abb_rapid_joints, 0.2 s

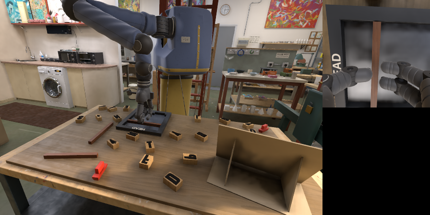R joints 102 63 -123 117 -68 -6 -9, 610 -431 919, 0 0 -100, -87 49 0, 13, tips 0 -18 158, 15 17 160, -15 17 160. Torso joints 804. Base. Camera 1318 -523 1266, -90 23 -36, 24 97 3
MoveAbsJ [101.7,63.1,-122.9,117.1,-67.9,-5.8,-9.4], vmax, fine, tool0;
g_MoveTo 12.5;
Set_thumb [0.0,-18.3,158.1];
Set_index [15.2,16.9,160.0];
Set_middle [-15.2,16.7,160.0];
Set_torso [803.5];
Set_base [0.0,0.0,0.0];

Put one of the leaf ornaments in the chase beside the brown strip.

MoveAbsJ [102.0,58.7,-122.3,118.0,-68.1,-4.9,0.0], vmax, fine, tool0;
g_MoveTo 14.7;
Set_thumb [0.0,-20.3,158.6];
Set_index [15.2,19.0,160.0];
Set_middle [-15.2,19.2,160.0];
